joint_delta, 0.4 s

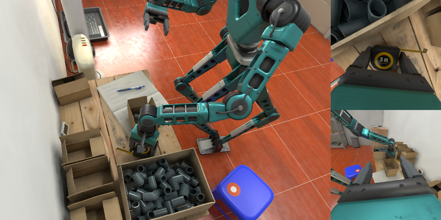R joints 10 21 -11 106 -81 73 -83, 408 -52 314, 9 99 -12, 96 -5 29, 77. L joints 34 33 -36 61 -146 75 72, 517 377 51, 12 16 -98, 86 -51 2, 77. Torso joints 63. Camera 570 789 918, -17 -56 -81, -98 17 9

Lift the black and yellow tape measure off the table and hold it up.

R627463388407374484505457 L495588503709516564472496
